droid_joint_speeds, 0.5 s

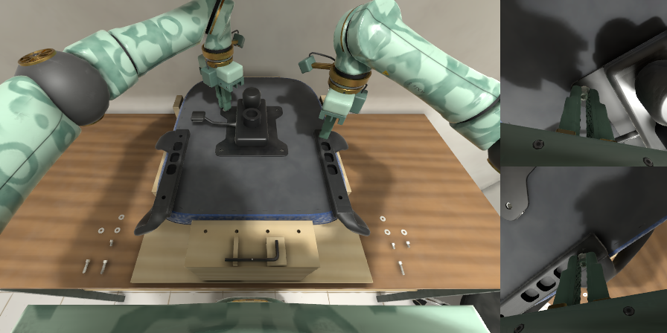R joints 77 35 -63 99 129 -137 -134, 485 -178 1037, 0 0 -100, 90 -43 0, 9. L joints 92 5 -83 47 -133 112 141, 605 71 1021, 0 -1 -100, -70 -72 1, 8. Torso joints 359. Base. Head 0 54. Camera 132 0 1385, 58 0 -81, 0 -100 0

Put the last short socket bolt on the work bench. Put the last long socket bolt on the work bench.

[-0.11, -0.06, 0.16, -0.01, 0.08, -0.23, -0.51, 1.00, -0.02, -0.01, 0.07, -0.03, -0.08, 0.05, 0.62, 1.00, 0.001, 0.000, 0.000, 0.000, 0.00, 0.00]
